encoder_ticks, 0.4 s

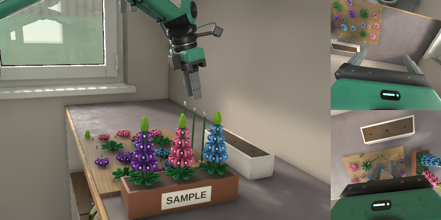R joints 116 40 -124 88 -80 65 45, 704 -283 202, 25 -1 -97, -3 -100 0, 30. L joints 118 18 -91 72 -66 105 -123, 626 61 431, 0 0 -100, 0 100 0, 110. Torso joints 600. Base. Camera 315 -996 358, 38 89 -25, 92 -39 2
3373,2506,641,3055,1141,2789,2560,30,3390,2249,1008,2870,1292,3237,652,110,600,0,0,2048

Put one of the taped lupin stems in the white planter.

3330,2479,639,3016,1143,2785,2549,30,3390,2248,1008,2869,1292,3237,652,110,600,0,0,2048
